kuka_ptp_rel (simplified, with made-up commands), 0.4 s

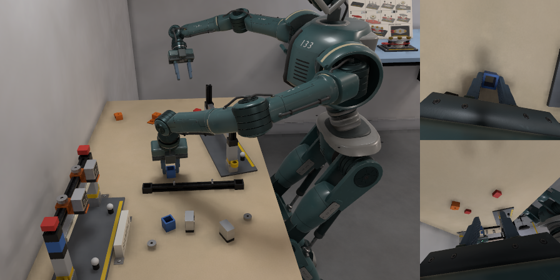R joints 93 54 -117 42 -34 95 60, 497 -429 141, -13 64 -76, -98 -21 0, 44. L joints 84 28 -107 72 -78 59 -45, 551 121 26, 3 -26 -97, -100 -10 0, 32. Torso joints 352. Base. Camera 477 1141 734, -5 -86 -51, -100 6 -1

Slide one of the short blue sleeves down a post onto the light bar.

R: PTP_REL {A1 0.02, A2 0.03, A3 0.00, A4 0.05, A5 -0.01, A6 -0.02, A7 0.01}
L: PTP_REL {A1 0.39, A2 0.17, A3 0.10, A4 0.38, A5 0.07, A6 0.35, A7 0.20}
L: GRIP(0.3)
